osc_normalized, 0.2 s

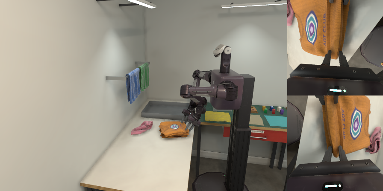R 340 -170 858, 48 25 -84, 85 12 52, 21. L 316 -29 857, 51 7 -86, -85 -12 -51, 24. Base. Camera 534 1631 1713, 9 -95 -31, -100 -8 -4

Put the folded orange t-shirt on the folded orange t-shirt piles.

[0.001, -0.004, 0.003, 0.000, 0.000, 0.000, 0.57, 0.000, 0.000, 0.000, 0.000, 0.000, 0.000, 0.56, 0.000, 0.000, 0.000]
